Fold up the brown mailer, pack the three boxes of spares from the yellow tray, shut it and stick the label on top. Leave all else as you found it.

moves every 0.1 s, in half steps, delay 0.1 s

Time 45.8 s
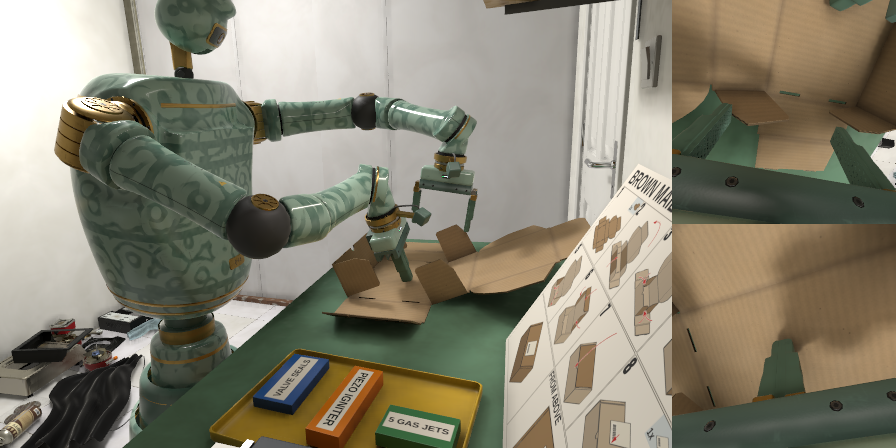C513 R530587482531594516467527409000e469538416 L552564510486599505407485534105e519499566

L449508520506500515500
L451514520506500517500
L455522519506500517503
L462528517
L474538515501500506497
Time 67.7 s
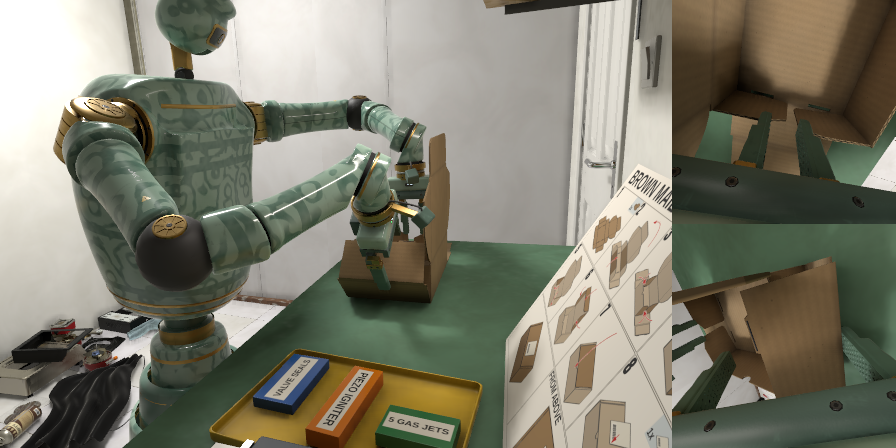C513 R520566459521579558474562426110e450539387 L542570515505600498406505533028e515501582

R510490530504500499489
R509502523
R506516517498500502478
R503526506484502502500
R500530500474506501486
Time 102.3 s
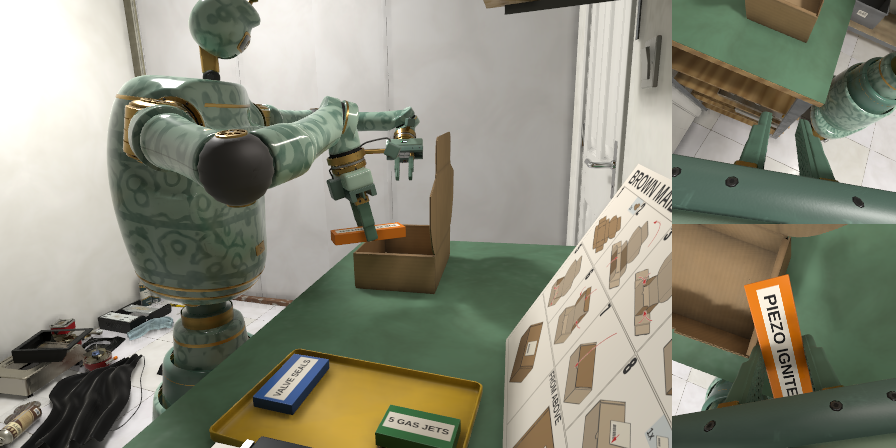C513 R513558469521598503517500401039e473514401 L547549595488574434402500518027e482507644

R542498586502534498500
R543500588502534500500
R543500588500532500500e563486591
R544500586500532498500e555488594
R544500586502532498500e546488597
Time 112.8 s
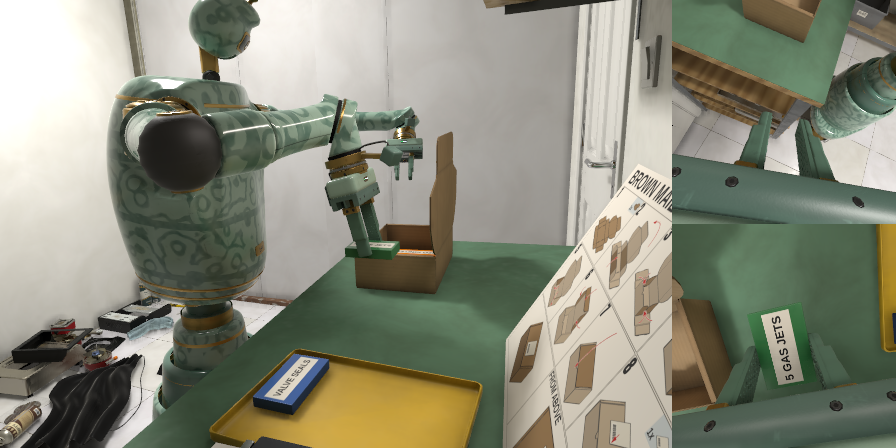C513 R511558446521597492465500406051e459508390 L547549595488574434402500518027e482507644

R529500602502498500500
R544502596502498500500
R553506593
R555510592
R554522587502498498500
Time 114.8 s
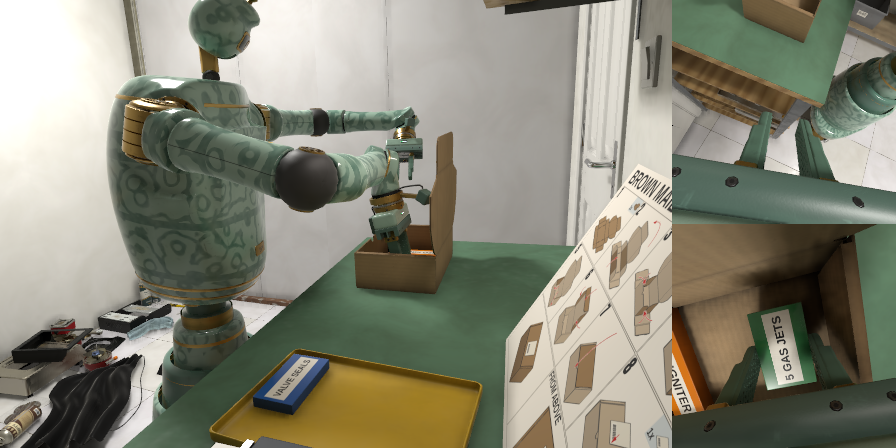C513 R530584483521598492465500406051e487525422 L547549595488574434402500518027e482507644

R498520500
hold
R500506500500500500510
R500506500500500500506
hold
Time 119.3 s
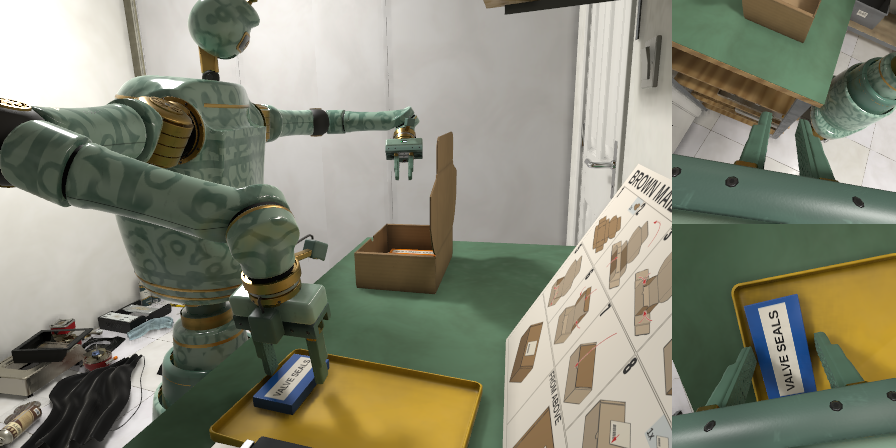C513 R482584391508597522593501462063e410503381 L547549595488574434402500518027e482507644

R511506495
R500512500
R494510501
hold
hold
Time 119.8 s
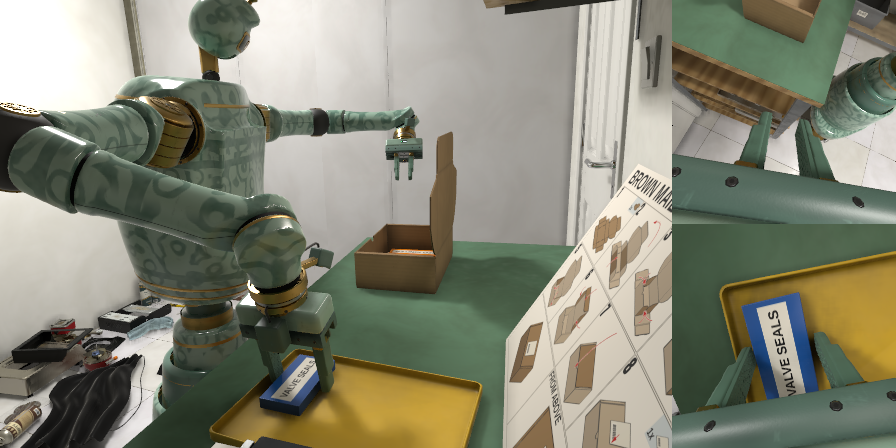C513 R483586391508597521593500462063e411504381 L547549595488574434402500518027e482507644

hold
R498498500500500500484
hold
R500500500
hold
hold
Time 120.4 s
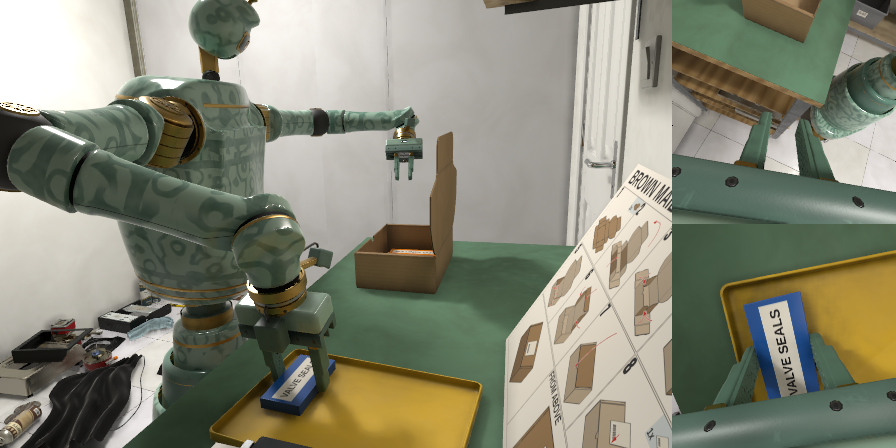C513 R483586391508597521593501462054e411504381 L547549595488574434402500518027e482507644

R500500500498500500492
hold
hold
R498478500
R500454504500502500500
R508430519502510500500
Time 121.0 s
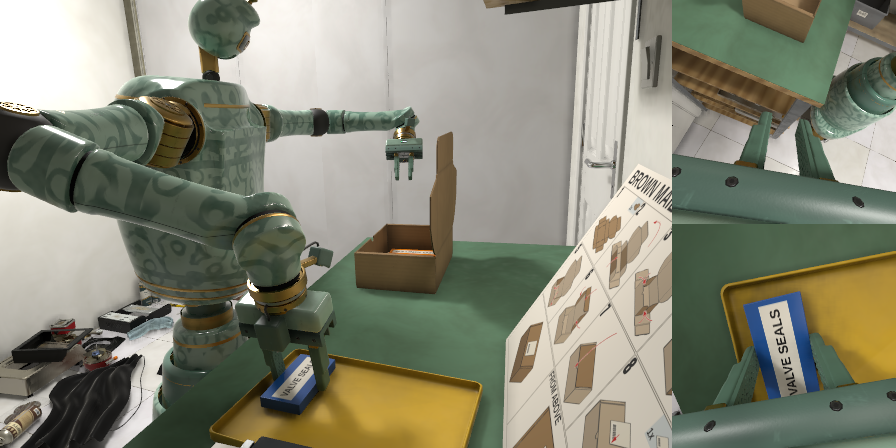C513 R483583391508598520593500462053e410503381 L547549595488574434402500518027e482507644

R516418536502520500500
R525420556502530500500
R532432568502536500500
R537446577502538500500
R536460581502538500500
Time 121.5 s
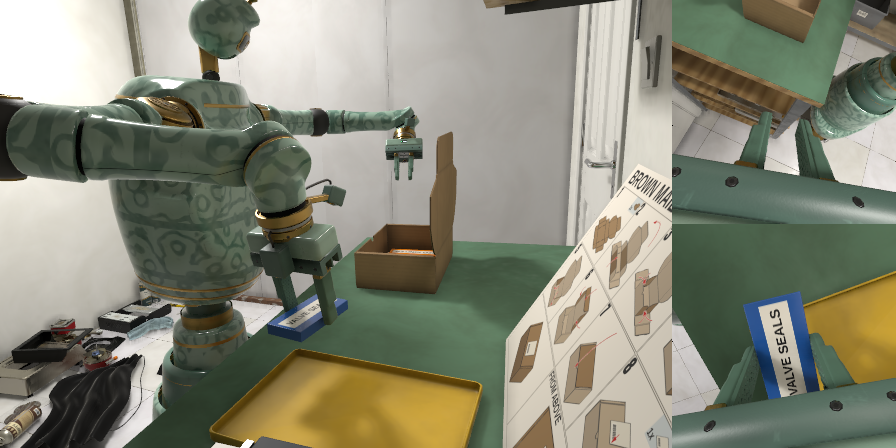C513 R489564403513597518581500441053e411502381 L547549595488574434402500518027e482507644

R536474585502538500500
R537484591502538500500
R539490594502540498500e576522502
R538494596500540498500
R539492594500540500500
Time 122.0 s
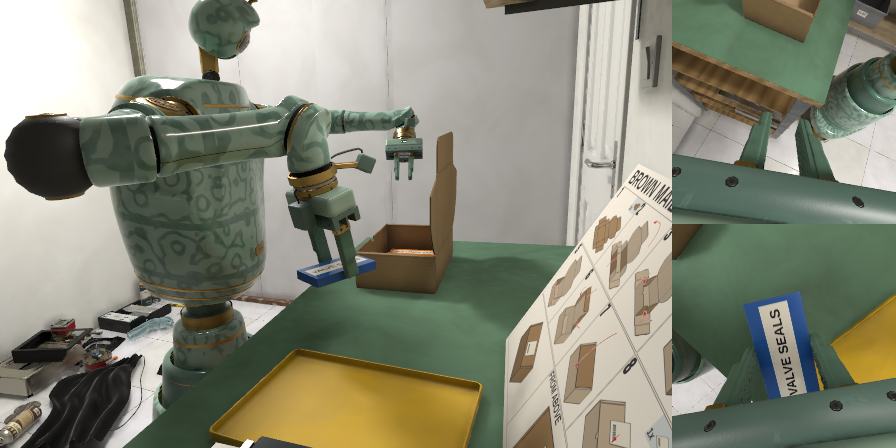C513 R499559427519597512555500416053e430508381 L547549595488574434402500518027e482507644

R539494594502540500500
R538496596502538500500
R541496594502538500500
R541496592502540500500
R543498592502540500500
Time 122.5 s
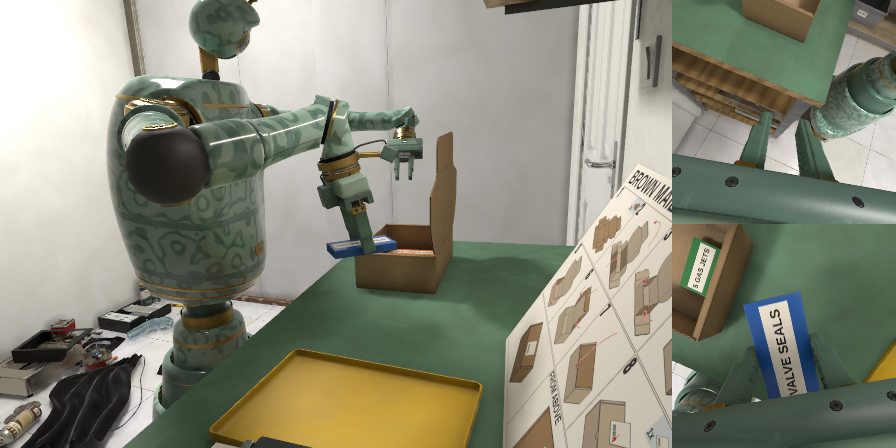C513 R510558451521598505522500403053e460512391 L547549595488574434402500518027e482507644

R545498590502540498500
R547500591502540498500
R545500590502538498500
R547500591502538500500
R549504591500538500500
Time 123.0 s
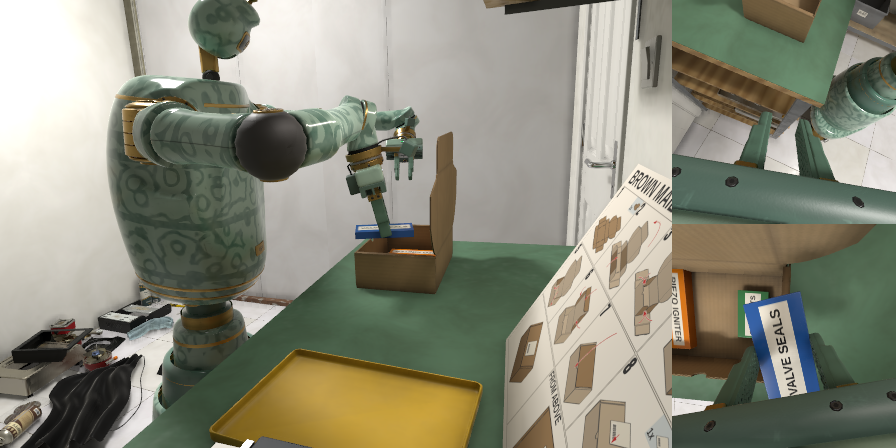C513 R522558476522598497486500401053e484507412 L547549595488574434402500518027e482507644

R553510593500534498500
R553522593502522498500
R550530585502512498500e535528591
R532524550e517526555
R512508518
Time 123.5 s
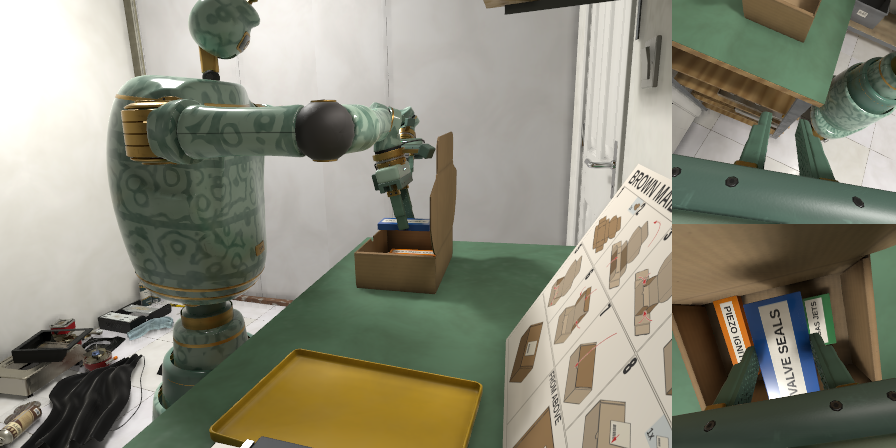C513 R535563499520597491465499406053e496509437 L547549595488574434402500518027e482507644

hold
R498500498502500500500
R500506498
R500538498
R499570496
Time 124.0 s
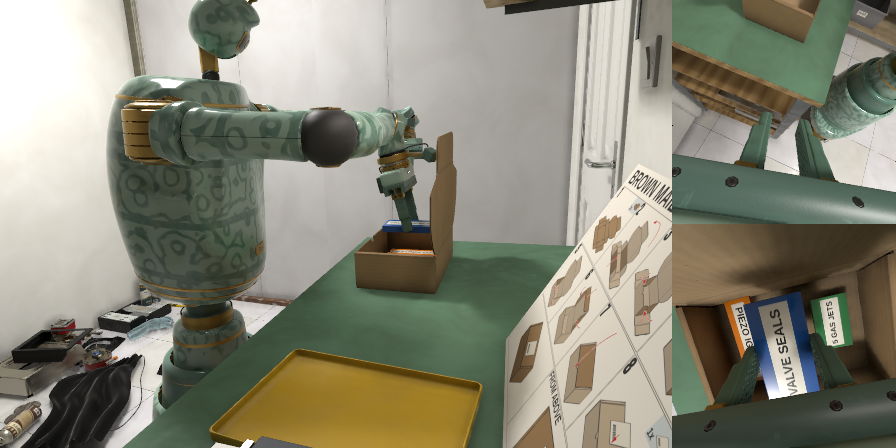C513 R536565500521597492465500406053e496511437 L547549595488574434402500518027e482507644

R499580496
R498572498
R498556500
R498540500
R498528498
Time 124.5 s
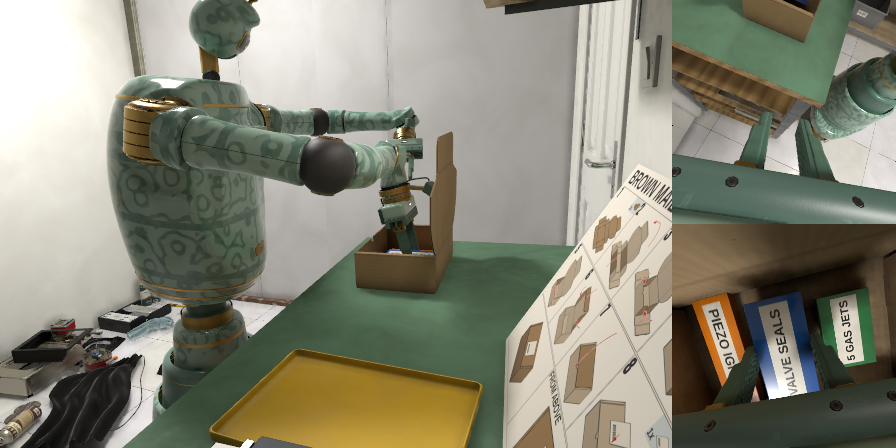C513 R536583499521598492465500406053e494522437 L547549595488574434402500518027e482507644

R500520500
R500510500
R498502500500500500510
R498502500500500500509
hold
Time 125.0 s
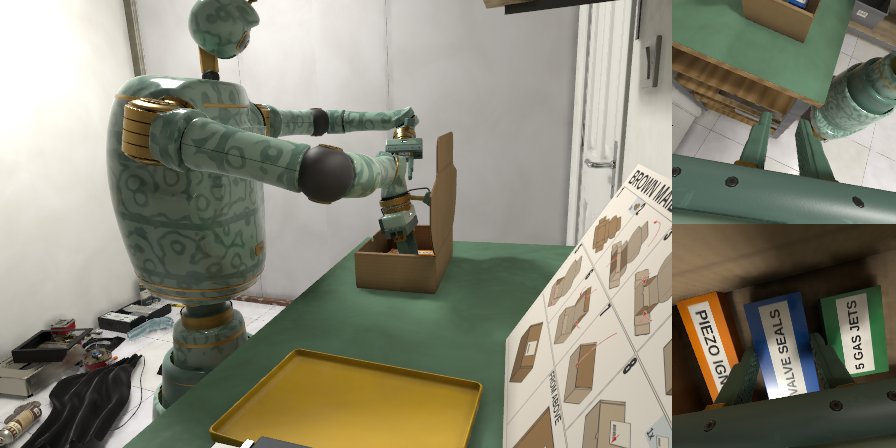C513 R536587499521598492465500406063e494524438 L547549595488574434402500518027e482507644

hold
R500492500
R500458500
R498420500500500500496
R494402497500498500500
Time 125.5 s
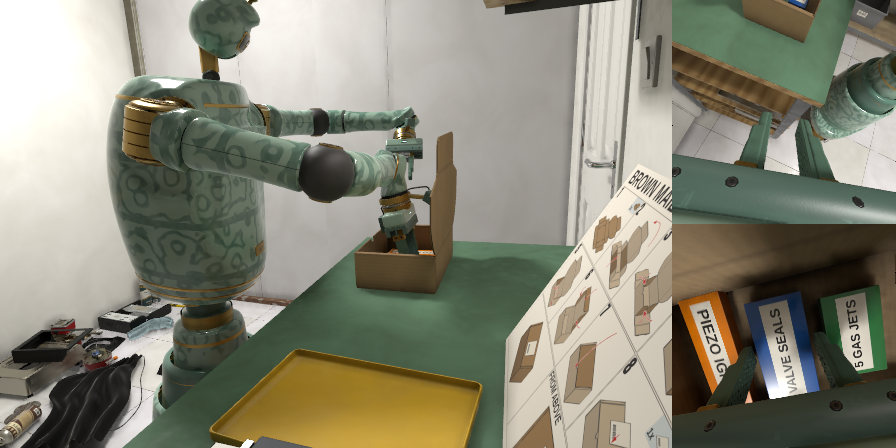C513 R536581499521597492465500406058e495519437 L547549595488574434402500518027e482507644

R491402495500492500488
R479416487500482500500
R470434478500472500487e489472460
R465452473500468500500
R465464473500468502500
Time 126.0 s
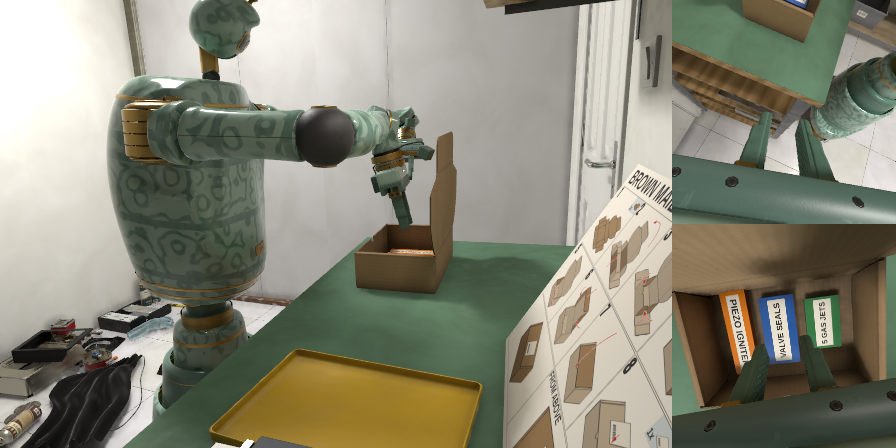C513 R531560496523597496480501402033e493508428 L547549595488574434402500518027e482507644

R478480483500480502500
R491492495
hold
R500500502498498500500
R500500500
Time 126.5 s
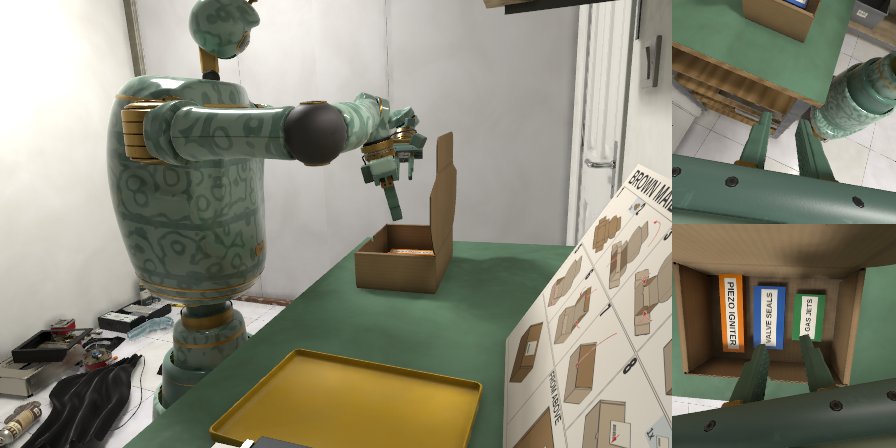C513 R528556493522597499492500400033e492507425 L547549595488574434402500518027e482507644

R498500500500500500500
B500501499
B497505490
B492512473
B488519455
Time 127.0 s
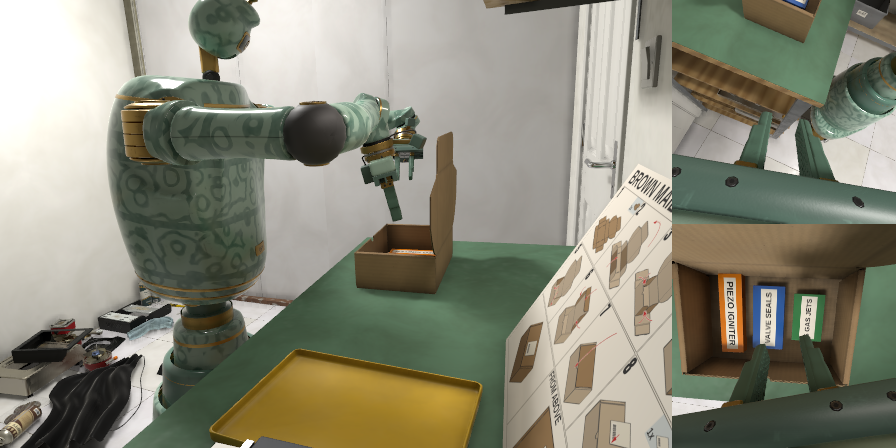C513 R526557492522597498490500401033e487507425 L548549594487574434402500520027e485507644

B486524446
B486524445
B487520452
B491513468
hold
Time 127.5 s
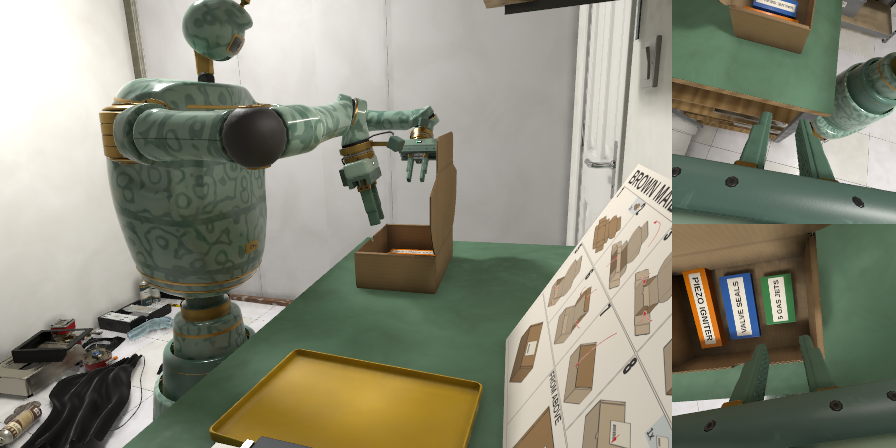C513 R515556484522597494472500404033e465507425 L554549581475574438407500537027e501507641

hold
hold
hold
hold
hold
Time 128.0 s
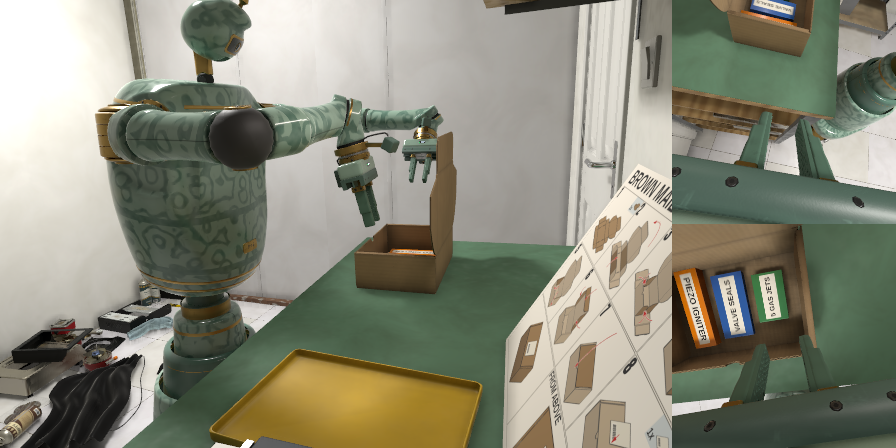C513 R514556484522597494471500404033e464507425 L554549580475574438408500538027e501507641

hold
R498496500 L498496500
R498486502e496462500 L498486500e498502500
R498468502e492428503 L498468500e496496498
R498452500500500498500e487412506 L498454502500500498500e495486495
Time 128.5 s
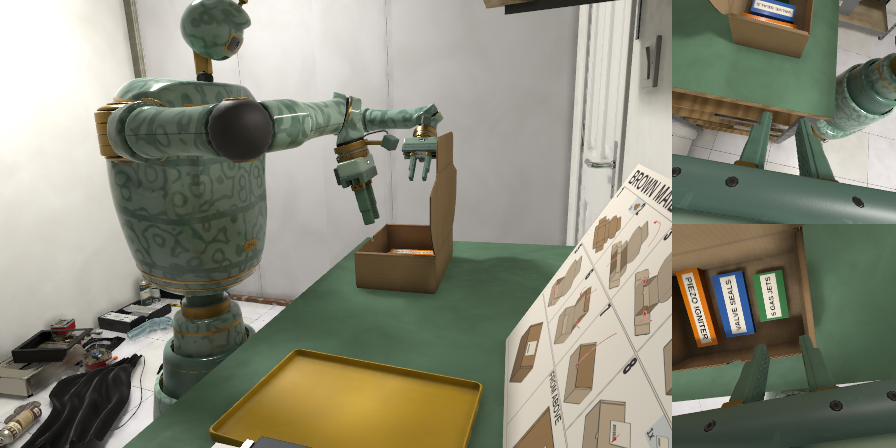C513 R514553484522597493471500404033e464499425 L554546580475574438408500538027e501506641

R498444500e487410508 L498446502e497478494
R498448500e489422509 L498450502e499476492
R500458500e491438509 L500458500e499476492
R500460500e491444509 L500460500e499476492
R498460500e491446509 L498462498e499474490
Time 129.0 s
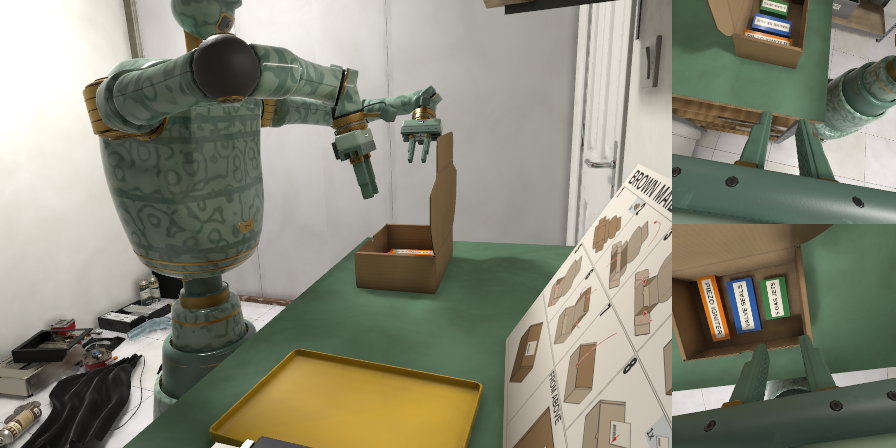C513 R514541484522597493471500404033e461480427 L554533580475574438408501538027e500500639

R500458500e491442509 L498460498e499472490
R500464498e493446509 L500464500e500474488
R500478500e495456507 L502478500e500484488
Re497476506 L500494500500500502500e501498492
R500500500
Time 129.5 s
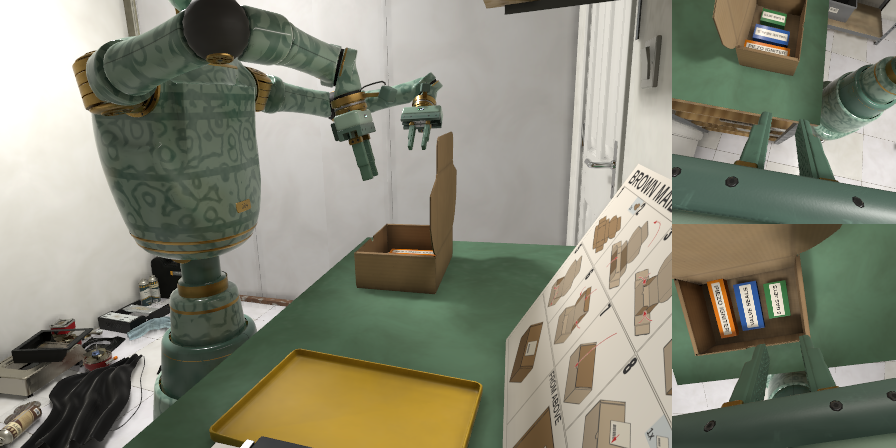C513 R514534484522597494471500404033e459468430 L554526580475574438408500538027e500495636

hold
hold
L498496500
R499496496500494500500 L504500484
R502496482500480502500 L519506448500498500500
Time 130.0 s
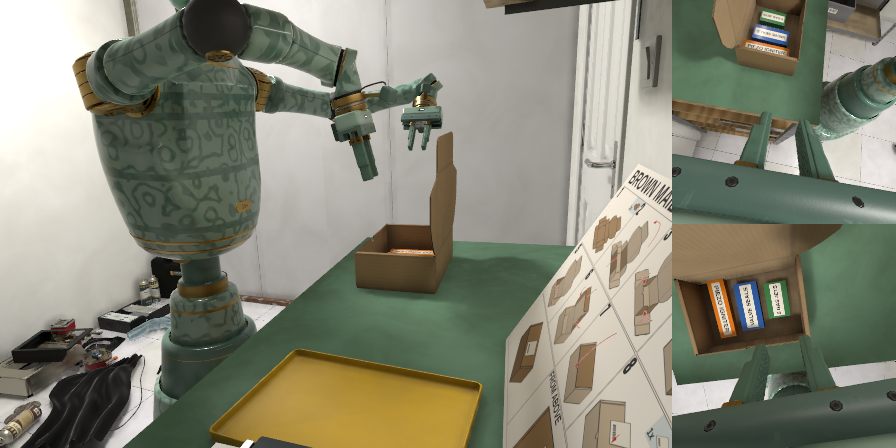C513 R514534484522597494473500404033e459468429 L554527579474574438408500538027e501496636

R504496468500466502500 L531512413
R505494462500462500500 L535514398502498500500
R503494464500462500500 L535514398
R502494468498462502500 L535514402500498500500
R504494468498462502497 L534514404500496500500
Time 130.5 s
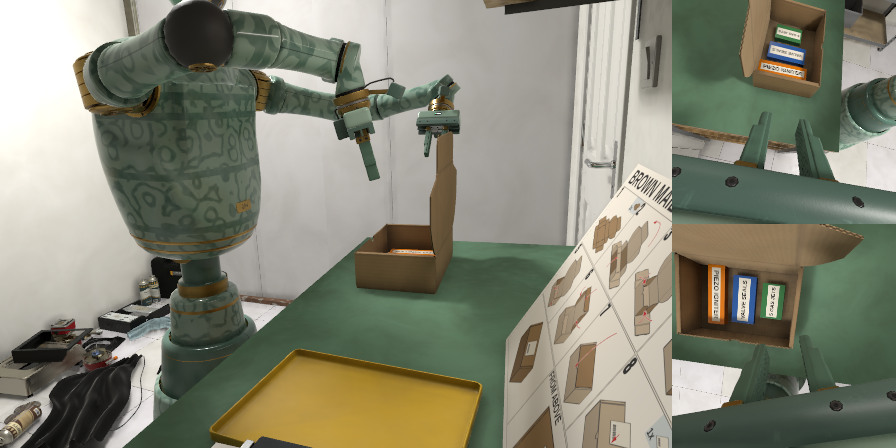C513 R515532475521598501506500400033e453473422 L563531554474574438407499537027e511499616

R504494466500462500500 L534512407
R504492464500462500500 L529510415
R502492466500462502500 L523508432
R502494468500462502500 L516506456
R504494468500462500500 L508504481
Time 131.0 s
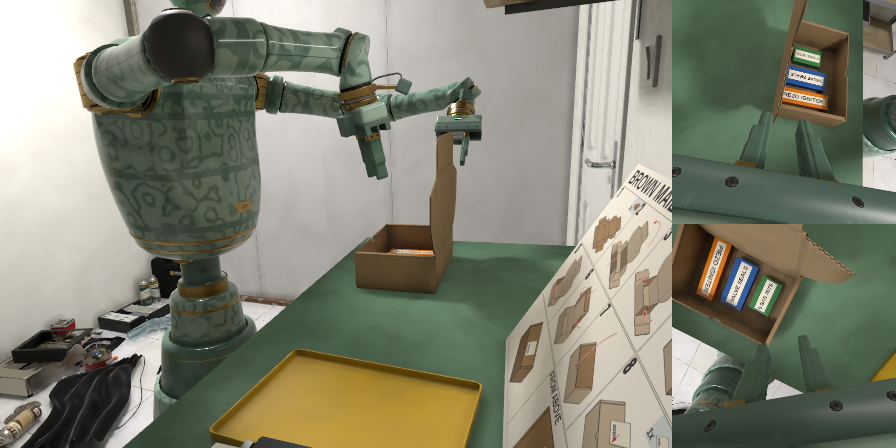C513 R516531466518598509540501409030e449477417 L570533535475574438407498536027e517498595

R504494468498462500500 L502500496500498500500
R502494468498460502500
R502494466500462502500
R504494466500462500500
R506494468500462500500 L498498500
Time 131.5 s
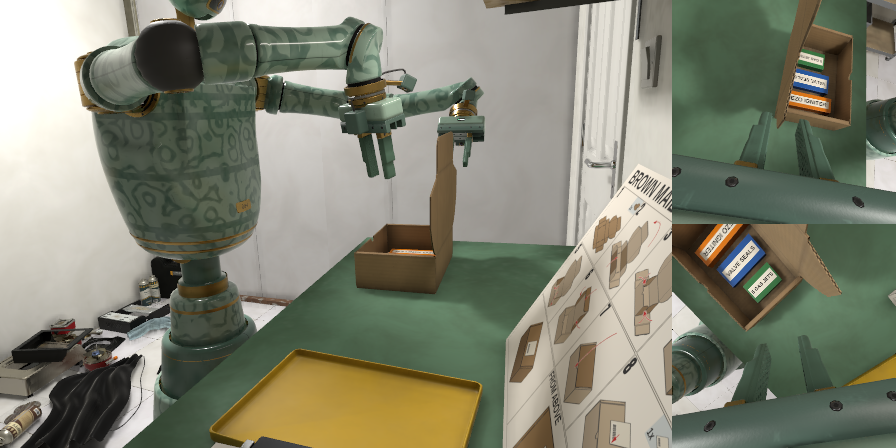C513 R518529457513598515570501429030e446480414 L571534534475574438407498536027e517498594

R506494468498462502500 L498498500
R510494469498462502497
R518496472498462500500
R533500480500464500500
R555506495500472500500
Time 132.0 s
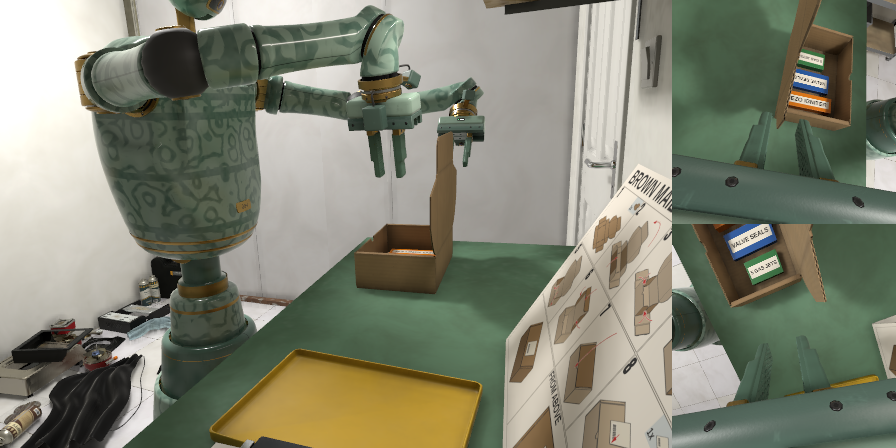C513 R522529450506598519590502457027e450482418 L571534534475574438407498536027e517498595

R569508509498482500500
R564508516
R547506514
R523502507
hold
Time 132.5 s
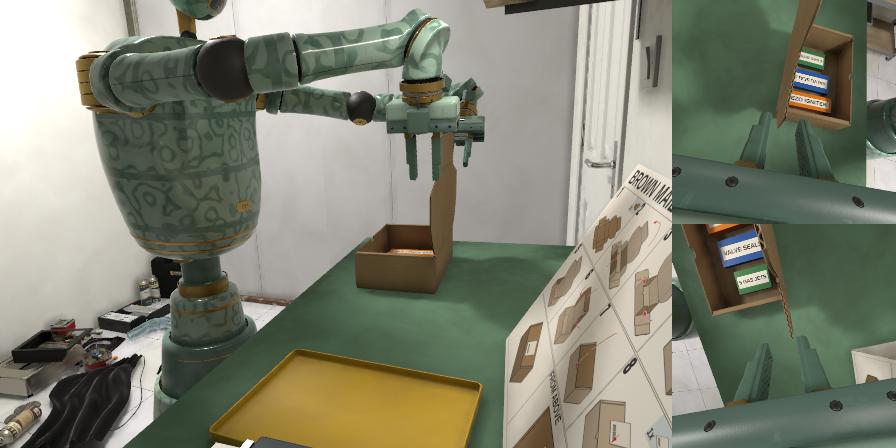C513 R536531452504598519594503465027e462483432 L571534534475574438407498536027e517498595

hold
hold
hold
hold
R496498500
hold
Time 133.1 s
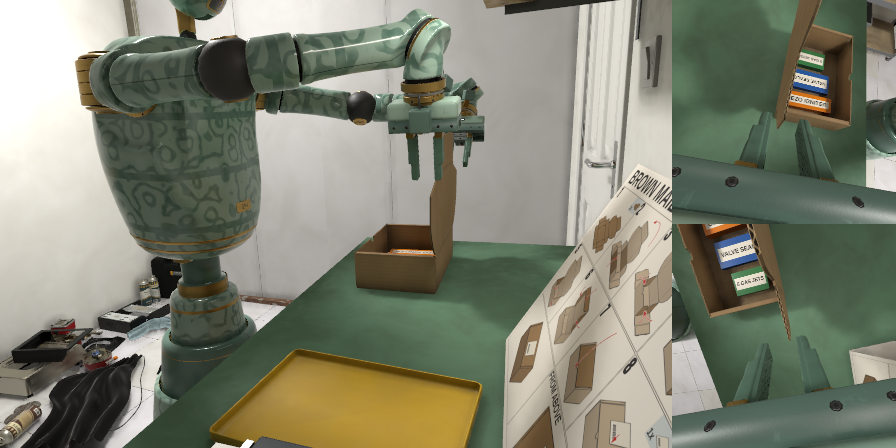C513 R536531452505598518594502465027e461482431 L571534534475574438407498536027e517498594

L498498502
hold
hold
R503522508 L492518485
R508546515 L486536470
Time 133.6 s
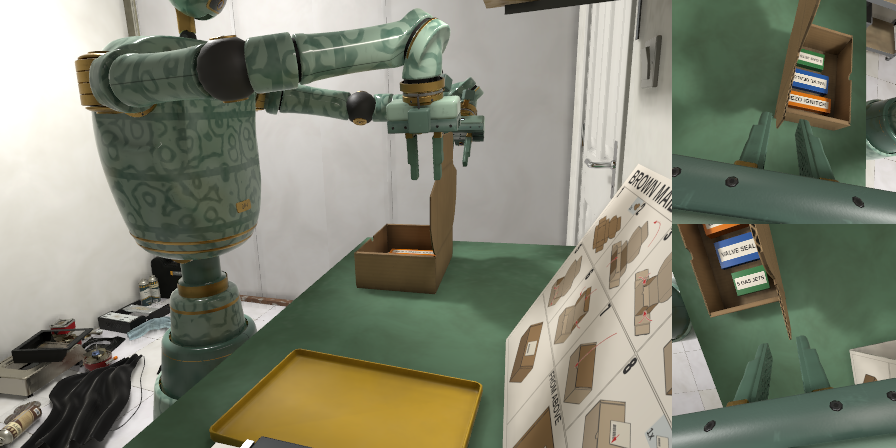C513 R536531452505598518594502465027e462483432 L571534534475574438407498535027e517499595

R512560516 L485544462
R512554514 L488540466500498498500
R507532511 L491524479
hold
hold
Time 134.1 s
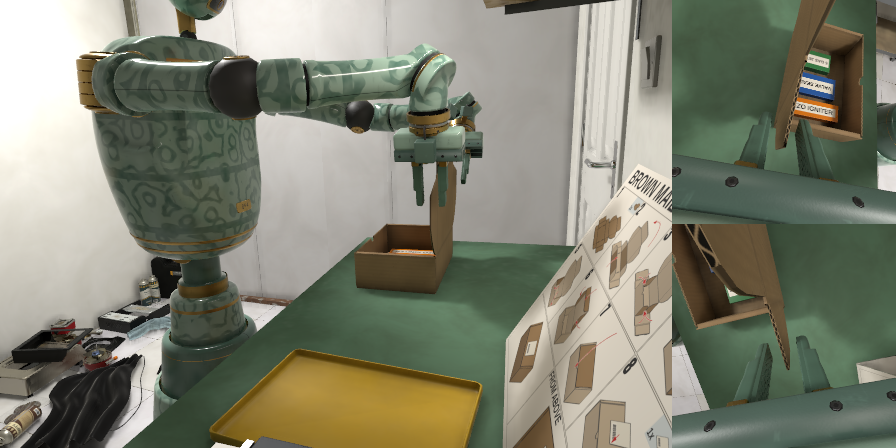C513 R539543456505598519594502465027e464489436 L568543526476575438406499535027e515504592

hold
hold
R500500500500500500495 L498500500500500500495
hold
L500498502500500500495
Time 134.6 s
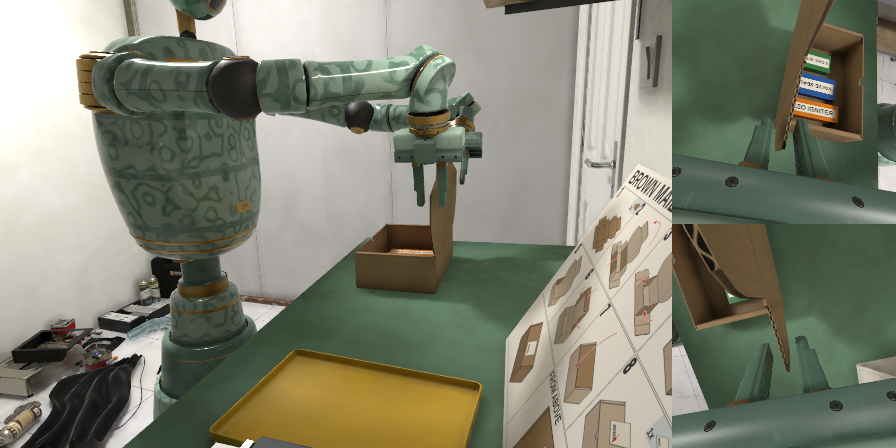C513 R539543456505598519594502465022e464489436 L567543526476575438406499535022e515504593

R498498500500500500495 L500498502
L498498500500500500495
R498498500500500500495
L500500500500500500497
R500498500500500500497
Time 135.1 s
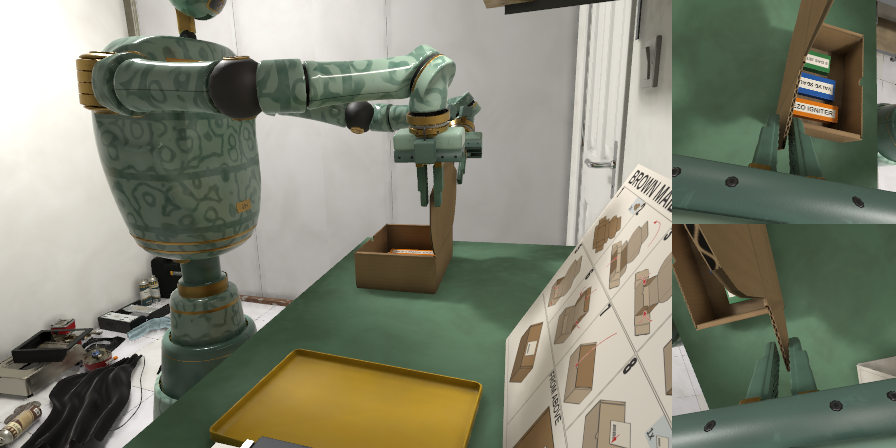C513 R539543456505598519594502465012e464489436 L568543526476575438406499535008e515504592

L498498500500502500497
R498500502500500500497
L498498500500500500497
R498500500500500500497
hold
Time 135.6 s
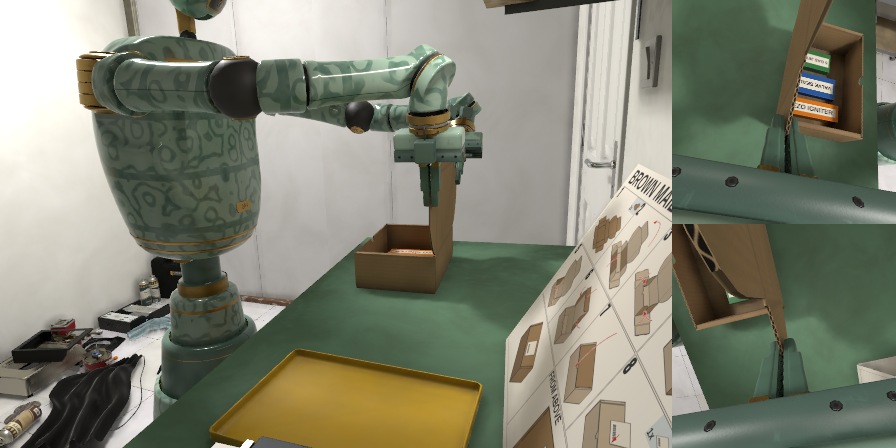C513 R539543456505598519593502465002e464489436 L567543526476575438406499535002e515504592

L500498500500500500505
R498500502498502498505 L498498502500498500500
R491500505498514498500 L494498503500484498500
R485500508499528496500 L485498504499470496500
R483500510499536496500 L479498505497464496500e475520588
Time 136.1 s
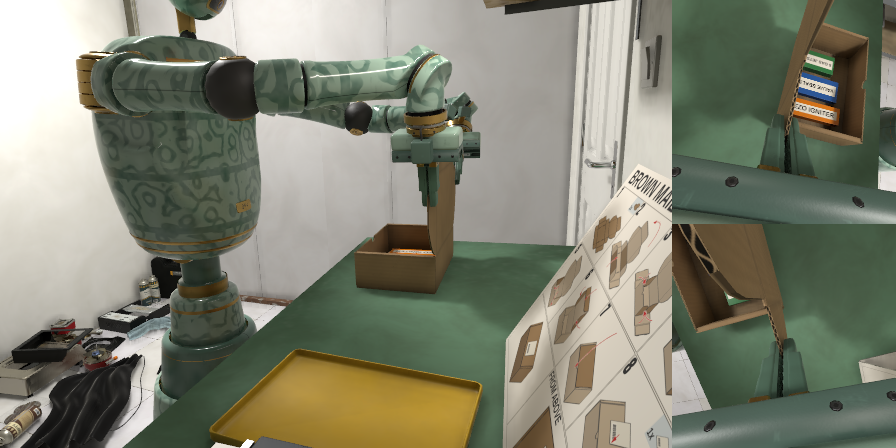C513 R537543456508598517589500455002e461489432 L566543527484575436403501524002e513507600

R483500510500538496500 L477498505496462498500
R485500510500538496500 L480498501496462498500
R484500512501538494500 L480500499496464498500
R484500512501538494500 L480500499496464498500
R484500514501538494500 L478500499496462498500
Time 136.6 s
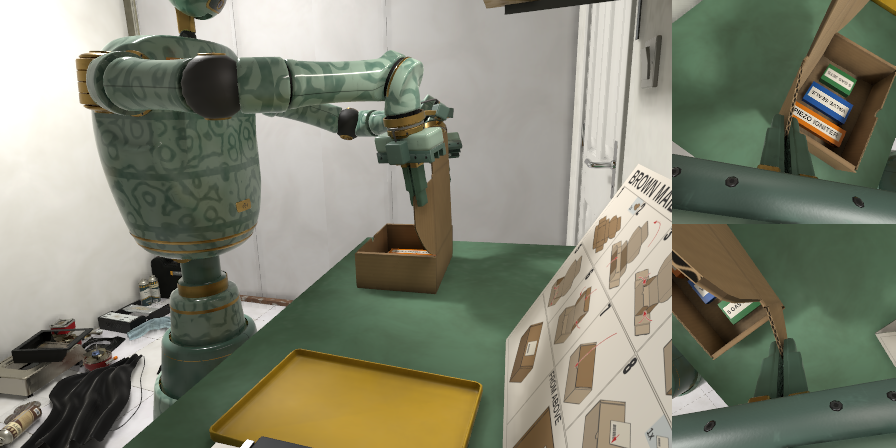C513 R533543459518598511568496427002e456488424 L562543528511573433401505490002e507509618

R486500514501538494500e492486487 L478500497496464498500
R488500515503538494500 L480500496496464498500
R490500517502536496500 L481500494496464498500
R490502517503536494500 L481502494494464497500
R490502517503536494500 L481502494494464497500
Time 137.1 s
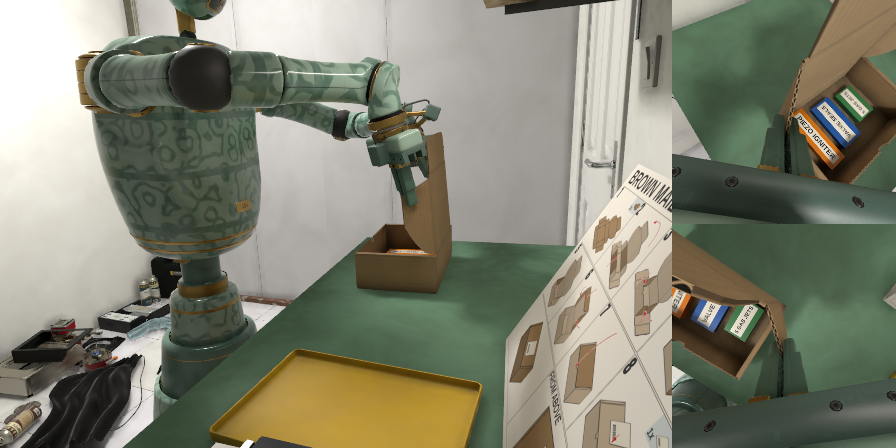C513 R530544463525597504539494408002e454486422 L557544527536570438411507456002e503511625

R492500519503536494500 L483502492494464497500
R492502519503536492500 L483502490495464495500
R492504519501534490500 L483504490493466493500
R492504517501528490500 L485502492493474493500
R494504515501520492500 L487502494493480495500
